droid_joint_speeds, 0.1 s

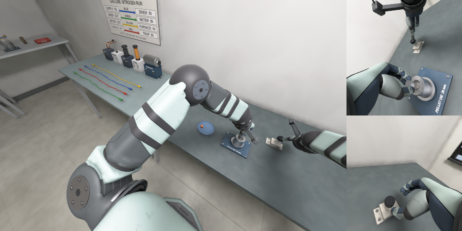R joints 121 8 13 79 26 5 52, 695 -257 97, 43 29 -85, 54 -84 -1, 42, tips 13 12 104, 20 66 105, 6 66 105, -8 34 55. L joints 126 -10 33 83 17 -3 -10, 587 -57 103, 1 -4 -100, -92 39 -3, 13, tips 13 -25 105, 21 -50 106, 5 -50 105, -9 -36 47. Torso joints 729. Camera 120 44 611, 54 39 -75, 58 -81 0

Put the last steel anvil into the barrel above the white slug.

[0.00, 0.00, 0.00, 0.00, 0.00, 0.00, 0.00, 0.48, 0.000, 0.000, 0.000, 0.000, 0.000, 0.000, 0.000, 0.000, 0.000, 0.000, 0.000, 0.000, -0.07, -0.05, -0.01, -0.10, 0.00, -0.02, 0.00, 1.00, 0.000, 0.000, 0.000, 0.000, 0.000, 0.000, 0.000, 0.000, 0.000, 0.000, 0.000, 0.000, 0.000]
